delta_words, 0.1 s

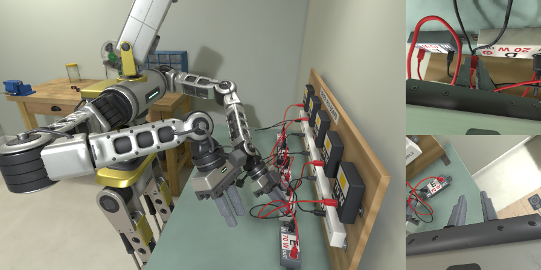R 59 391 403, 39 88 -27, -57 0 -82, 27. L 242 557 611, 57 68 -46, 63 0 78, 12. Base. Camera 1474, -1 44 90, 100 3 0

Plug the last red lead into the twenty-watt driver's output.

R right 0 L right 3 up 3 away 3 tipaway 0 close 12 B500500500
